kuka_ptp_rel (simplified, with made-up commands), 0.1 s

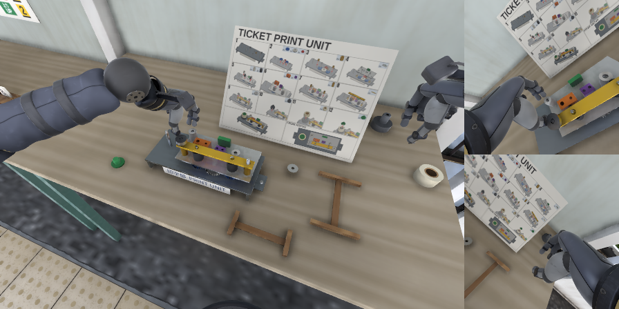R joints 115 84 -99 127 71 -79 54, 470 -369 1052, 0 0 -100, 98 -18 0, 19, tips 15 23 125, 15 71 126, 6 43 74, -10 41 66, -21 39 60. L joints 77 44 -75 109 59 -70 42, 569 113 965, 0 0 -100, -91 40 0, 38, tips 7 -19 124, 24 -73 125, 7 -73 125, -10 -41 65, -21 -39 59. Torso joints 667. Base. Head 0 50. Camera 139 -10 1375, 64 1 -77, 0 -100 -1

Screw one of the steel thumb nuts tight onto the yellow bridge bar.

R: PTP_REL {A1 0.02, A2 0.04, A3 0.01, A4 0.05, A5 0.01, A6 -0.02, A7 0.01}
R: GRIP(18.4)
L: PTP_REL {A1 -0.08, A2 -0.30, A3 -0.05, A4 0.98, A5 -0.55, A6 -0.62, A7 1.15}
L: GRIP(32.8)
L: SET_thumb({thumb_x 1.3, thumb_y -0.8, thumb_z 0.4})
